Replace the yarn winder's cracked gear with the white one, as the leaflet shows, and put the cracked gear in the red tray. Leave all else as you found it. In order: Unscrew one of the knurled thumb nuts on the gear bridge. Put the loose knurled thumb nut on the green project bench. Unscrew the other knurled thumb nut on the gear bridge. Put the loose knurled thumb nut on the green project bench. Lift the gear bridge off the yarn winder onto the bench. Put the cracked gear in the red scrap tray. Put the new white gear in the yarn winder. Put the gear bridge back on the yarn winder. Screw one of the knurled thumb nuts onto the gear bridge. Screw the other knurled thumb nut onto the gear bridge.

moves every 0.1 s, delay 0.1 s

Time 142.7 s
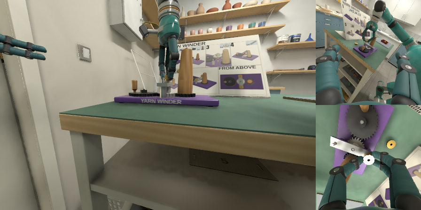C511 R505492334500600500481500598018t500481645i512516647m488517647e571440301 L421471311596506528529467410126t500575645i512426647m488426647e371521243

R500504500
R500504500
R500500500t500508497
Rt500509497i500494498m500493498
hold
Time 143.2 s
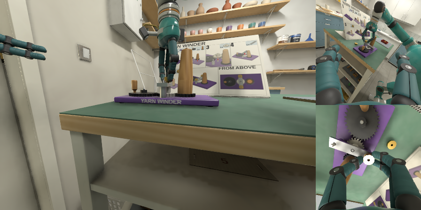C511 R504493334500600500481500598018t500481645i512516647m488516647e571441301 L421471311596506528529467410126t500575645i512426647m488426647e371521243

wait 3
R501500500500523500500t500508497i500495498m500494498
R501500500500547500500
R501500500500555500500
R501500500501556500500i500494498e499489496
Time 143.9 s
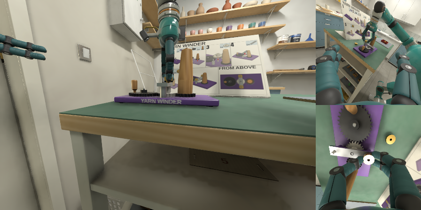C511 R505493334500600500514500599018t500481645i512516647m488516647e571440301 L421471311596506528529467410126t500575645i512426647m488426647e371521243

R501500500501557500500t500509497i500493498m500492498
R501500500501557500500t500511496m500492497
R501500500501557500500e499491496
R501500500501557500500t500508497i500495498m500494498
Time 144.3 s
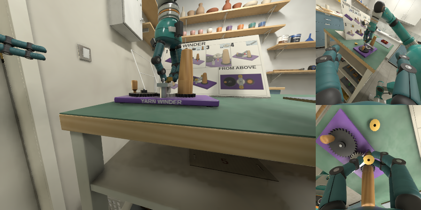C511 R504493334500600500588500548018t500481645i512516646m488516646e570435299 L421471311596506528529467410126t500575645i512426647m488426647e371521243

R501500500500557500500t500503499i500498499m500498499e498489495
R501500500500553500500t500499500i500501500m500501500
R501500500501533500500t500498500i500503500m500503500
R501500500500509500500t500497500i500504500m500504500
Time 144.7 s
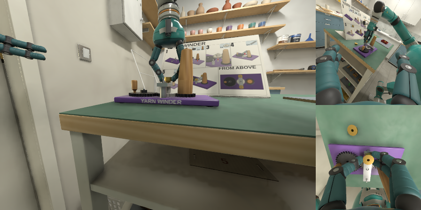C511 R504493334500600500598500478020t500479645i512516646m488517647e569432298 L421471311596506528529467410126t500575645i512426647m488426647e371521243

R500499501500479500500m500503500
R500500501500455500500
R500500500499445500500t500501500i500502500m500502500e502508503
R500500500499444500500i500502500
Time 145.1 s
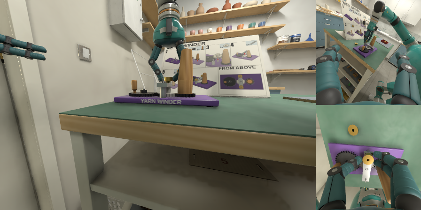C511 R505493335500600500599500510026t500476645i512520646m488520647e570434298 L421471311596506528529467410126t500575645i512426647m488426647e371521243

R499500499499443500500
R500500500499443500500
R500500500499444500500e501507503
R500500500500444500500t500504500i500496500m500496500
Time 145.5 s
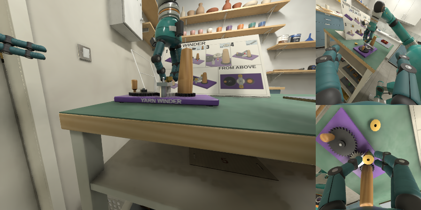C511 R505492335500600500559500581027t500477645i512521646m488522647e570438300 L421471311596506528529467410126t500575645i512426647m488426647e371521243

R500500500500443500500t500501500i500495500m500495500
R500501500499451500500m500495500
R500501500500490500500t500502500i500500499m500499500
R500500500500532500500t500507498i500498499m500498499e499492497
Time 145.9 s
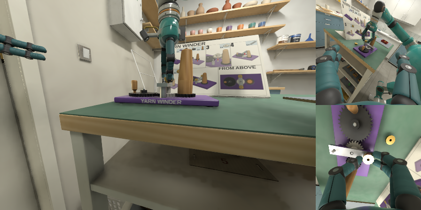C511 R505493334500600500494500600022t500478646i512517647m488517647e571441301 L421471311596506528529467410126t500575645i512426647m488426647e371521243

R500499500501552500500t500511497i500495498m500495498
R500499501501556500500t500511496i500494498m500494498
R500500501501557500500i500494498
R501500501501557500500t500511496i500493498m500493498e499490496
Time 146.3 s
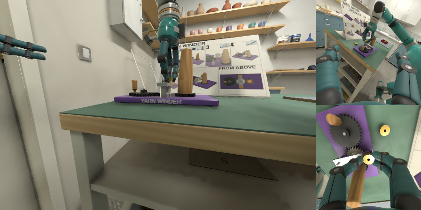C511 R505493334500600500561500579018t500481645i512516646m488516646e570437300 L421471311596506528529467410126t500575645i512426647m488426647e371521243

R501499501501557500500
R501499501501557500500t500508497i500495498m500495498
R501500501501557500500t500503499i500499499m500499499e498489495
R501500501501549500500t500499500i500501500m500501500
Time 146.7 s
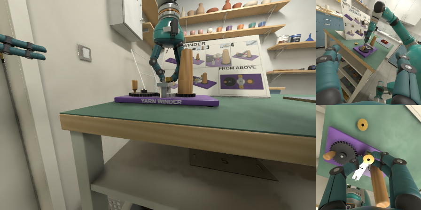C511 R504493334500600500598500517018t500481645i512516646m488516646e570434299 L421471311596506528529467410126t500575645i512426647m488426647e371521243

R501499501500510500500t500498500i500503500m500503500
R501500501499468500500i500503500m500503500
R501500500499448500500e503508503
R500500500499444500500i500501500
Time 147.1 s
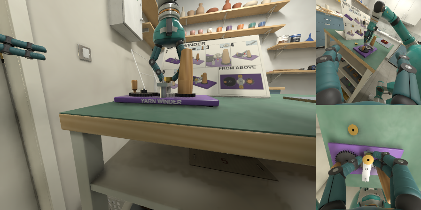C511 R505493335500600500600500510024t500477646i512519646m488519646e570434298 L421471311596506528529467410126t500575645i512426647m488426647e371521243

R500500499499443500500
R500501500499443500500e502508503
R500500500500444500500
R499500500500444500500i500498501m500497501
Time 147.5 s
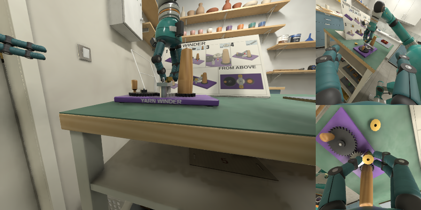C511 R505493335500600500559500581025t500477646i512519646m488519646e570438300 L421471311596506528529467410126t500575645i512426647m488426647e371521243

R500500500499444500500i500497501
R500500500499448500500i500497501m500496501
R500500500500467500500t500503500i500499500m500499500
Rt500507498i500498498m500497498
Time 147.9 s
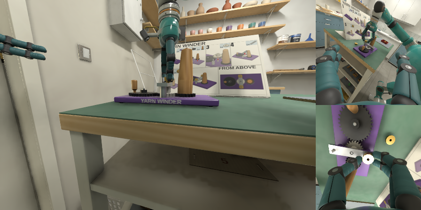C511 R505493334500600500492500600022t500478646i512517647m488517647e571441301 L421471311596506528529467410126t500575645i512426647m488426647e371521243

Rt500510496i500494497m500494497
Rt500509497
R500500500500504500500t500509497i500494498m500494498
R500500500500523500500e498493498
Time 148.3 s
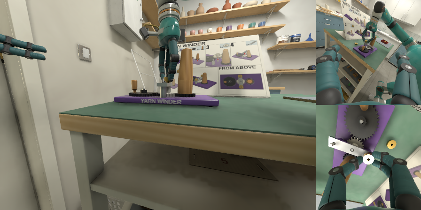C511 R505493334500600500481500598019t500480645i512517646m488515646e571442301 L421471311596506528529467410126t500575645i512426647m488426647e371521243

R500500501500544500500t500509497m500494498
R500499501501554500500
R500500501501557500500t500510497i500493498m500494498
R500500501501556500500e498489496
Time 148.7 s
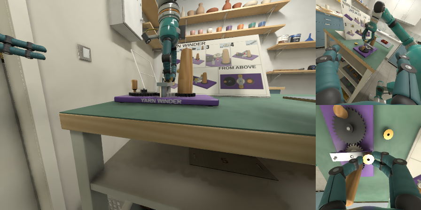C511 R505493334500600500534500594018t500480645i512516646m488515646e571439301 L421471311596506528529467410126t500575645i512426647m488426647e371521243

R500499501501557500500
R500499501501557500500
R500500501501556501500t500508498i500496499m500495499e499490496
R501500501501556500500t500503499i500498499m500498499
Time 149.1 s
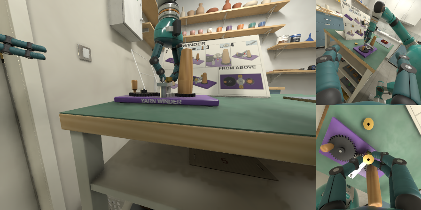C511 R505493334500600500593500537018t500480645i512516646m488515646e570435299 L421471311596506528529467410126t500575645i512426647m488426647e371521243

R501500501501549500500t500499500i500501500m500501500
R501500501500510500500t500498500i500502500m500502500
R501500501500468500500t500498500i500502500m500502500
R500500501499448500500e501507503
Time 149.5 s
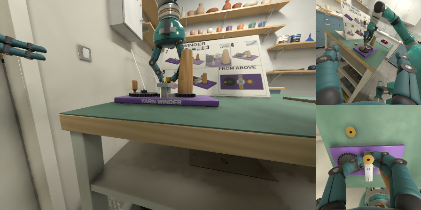C511 R505493334500600500598500483022t500478646i512517646m488517646e569433298 L421471311596506528529467410126t500575645i512426647m488426647e371521243

R500500500499444500500
R500500499500443500500
R500500500500443500500
R500500500499443499500i500501500m500502500e500508503
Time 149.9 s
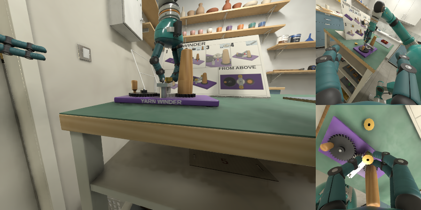C511 R505493334500600500574500567024t500477646i512519646m488518646e571438300 L421471311596506528529467410126t500575645i512426647m488426647e371521243

R500500500499444499500i500497501m500497501
R500500500499444500500t500503499i500499500m500499500
R500500500499451500500t500507498i500497499m500496499
R500501500500490500500t500505500i500498500m500498500e500500500
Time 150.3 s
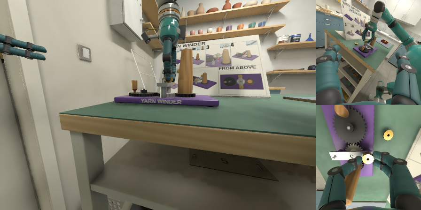C511 R505493335500600500511500599023t500477645i512517646m488517647e571440301 L421471311596506528529467410126t500575645i512426647m488426647e371521243

R499500500501532500500t500501500i500499500m500499500
R500500500501553500500t500504499i500496499m500496499
R500501500500556500500t500509496i500493497m500492497e498491497
R500500501501556500500
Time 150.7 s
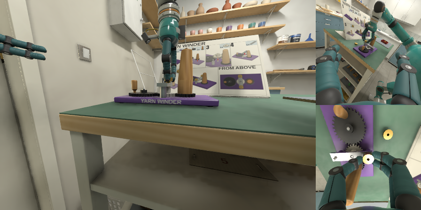C511 R505493334500600500534500594020t500479645i512517646m488516647e571439301 L421471311596506528529467410126t500575645i512426647m488426647e371521243

R500500501501557500500t500510496i500493498m500492497
R500499501501557501500t500510497e499490496
R500499501501557500500t500507498i500495499m500494498
R500500501501556500500t500503499i500499499m500498499
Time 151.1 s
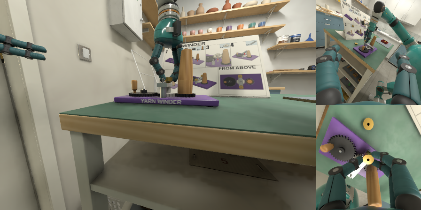C511 R505493334500600500593500537018t500480645i512515646m488515646e570435299 L421471311596506528529467410126t500575645i512426647m488426647e371521243

R500500501501549500500t500499500i500501500m500501500
R500499501500510500500t500498500i500502500m500502500e499496498
R500499501500469500500
R500500500500448500500
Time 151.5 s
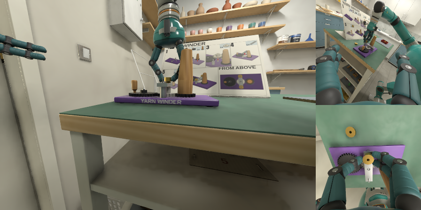C511 R505493335500600500598500483021t500478645i512517646m488517646e569432298 L421471311596506528529467410126t500575645i512426647m488426647e371521243

R501501500499444500500
R500501500499443500500t500501500e502508503
R500500500499443500500
R500500499499444500500
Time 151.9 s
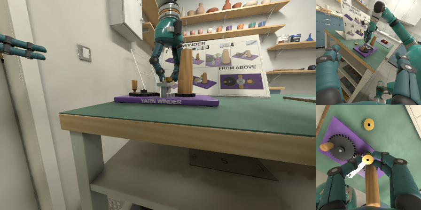C511 R505493335500600500574500567023t500477645i512517646m488517646e570437300 L421471311596506528529467410126t500575645i512426647m488426647e371521243

R500500500500444500500t500499501i500498501m500498501
R500500500500444500500t500503500i500499500m500498500
R500500500499451500500t500507498i500496499m500495499e500505502
R500501500500490499500t500512496i500492497m500492497
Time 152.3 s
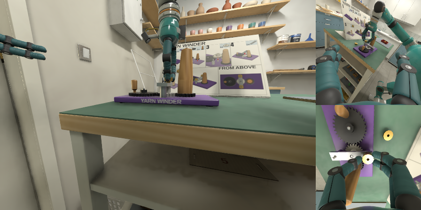C511 R505493334500600500502500600021t500478646i512517646m488516647e571441301 L421471311596506528529467410126t500575645i512426647m488426647e371521243

R500500500501532500500
R500500500501552500500i500492498
R500500500500556500500m500493498e498489496
R500500501500557500500i500493498
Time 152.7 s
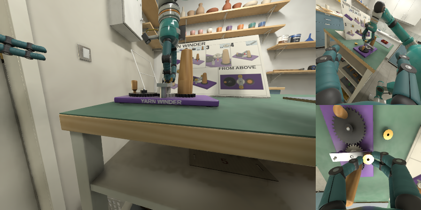C511 R505493334500600500534500594018t500480645i512515646m488515646e571439301 L421471311596506528529467410126t500575645i512426647m488426647e371521243

R500499501501556500500
R500499501501556500500
R500500500501557500500t500508498i500495498m500495498
R500500501501557500500t500503499i500498499m500498499e498489495
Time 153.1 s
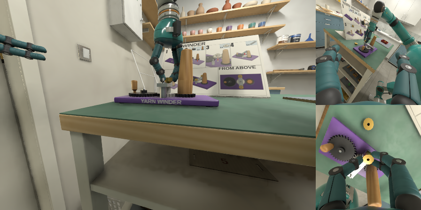C511 R505493334500600500593500538018t500480645i512515646m488515646e570435299 L421471311596506528529467410126t500575645i512426647m488426647e371521243

R500499501501549500500t500499500i500501500m500501500
R500500501500510500500t500498500i500502500m500502500
R500500500500468500500t500497500i500503500m500502500
R500500500500448500500t500498500i500502500e503508503
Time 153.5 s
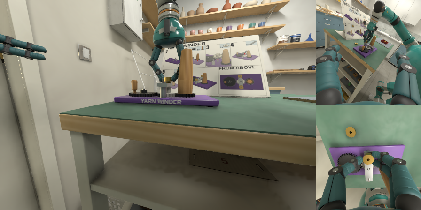C511 R505493335500600500599500483021t500478645i512517646m488517647e569433298 L421471311596506528529467410126t500575645i512426647m488426647e371521243

R500500500499444500500
R500500500499444500500t500502500
R500500500499443500500t500502500i500503500m500503500e502508503
R501500500499444500500t500501500
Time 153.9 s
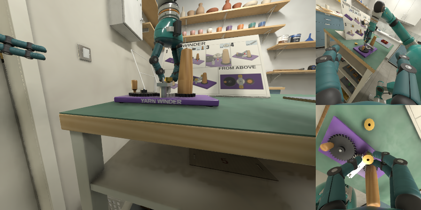C511 R504493335500600500581500559024t500477645i512518646m488518646e570437300 L421471311596506528529467410126t500575645i512426647m488426647e371521243

R500500500499443500500i500496500m500497500
R500501500499444500500t500503499i500497499m500497499
R500500500500447500500t500507498i500495499m500494499e501506502
R500500500500467500500t500511497i500494498m500493498
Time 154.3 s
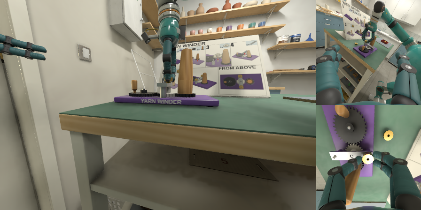C511 R505493335500600500510500599023t500478645i512518646m488517646e571441301 L421471311596506528529467410126t500575645i512426647m488426647e371521243

Rt500510497i500493498m500493498
R500500500500498500500t500506498i500495499m500496499
hold
R500500500500504500500t500506498
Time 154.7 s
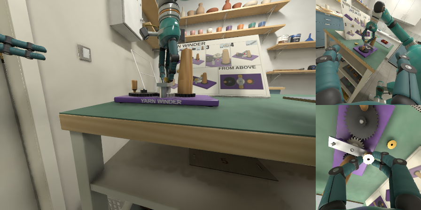C511 R505493334500600500481500598018t500480645i512516646m488515646e571441301 L421471311596506528529467410126t500575645i512426647m488426647e371521243

R500500501500524500500
R500500501500544500500
R500500500501554500500e498490497
R500500500501557500500t500508497m500495498
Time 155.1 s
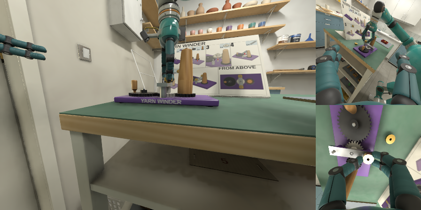C511 R505493334500600500514500599019t500480645i512516646m488515646e571440301 L421471311596506528529467410126t500575645i512426647m488426647e371521243

R500500501501557500500t500509497i500495498
R500500501501557500500t500510497i500494498m500494498
R500500501501557500500e498490496
R501500501501556500500t500507498i500495499m500495499
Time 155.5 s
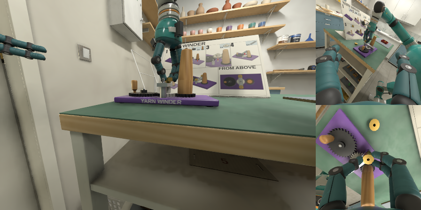C511 R505493334500600500583500556018t500480645i512516646m488515646e570437300 L421471311596506528529467410126t500575645i512426647m488426647e371521243

R501500501501557500500t500502499i500498499m500498499e498488495
R501500501501549500500t500499500i500501500m500501500
R500500501500510500500t500498500i500503500m500502500
R500500500499468500500
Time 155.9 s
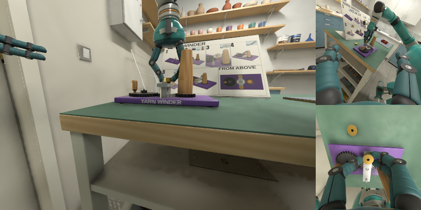C511 R505493335500600500598500480020t500478645i512516646m488516646e569432298 L421471311596506528529467410126t500575645i512426647m488426647e371521243

R500500500499448500500
R500500500499444500500e502508503
R500500500499443500500
R500500499499444500500
